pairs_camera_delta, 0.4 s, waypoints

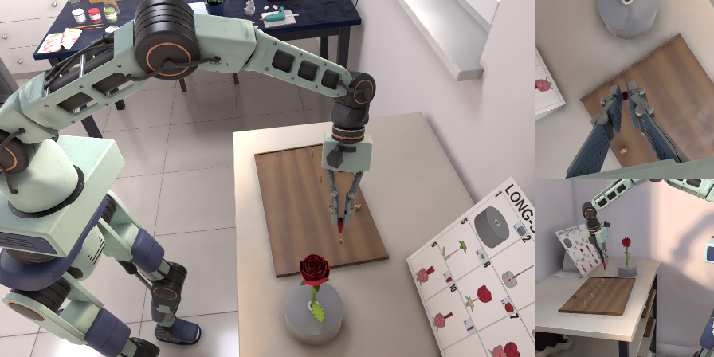R 161 82 866, 1 90 43, -98 -8 18, 11. Base. Camera 1629, -8 -68 -73

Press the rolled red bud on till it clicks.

position x=-62 y=-9 z=-147 rotation rx=+0.0 ry=+0.3 rz=+1.2 grip=-4 | base forward=+0 left=+0 turn_left=+0.0
